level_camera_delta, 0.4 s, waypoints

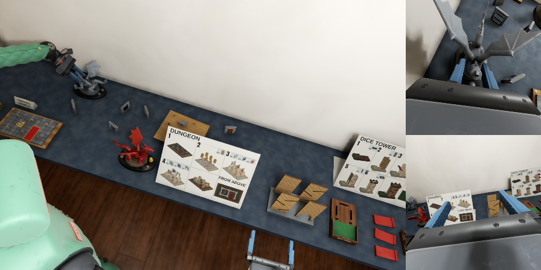R 346 966 309, 25 7 97, 97 -4 -24, 110. L -490 1295 1248, 72 68 -15, -17 -4 -98, 37. Base. Camera 2187, 11 81 58, 99 -13 0

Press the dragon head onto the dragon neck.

R500500500500500500500 L478452507501502500515 B500500500
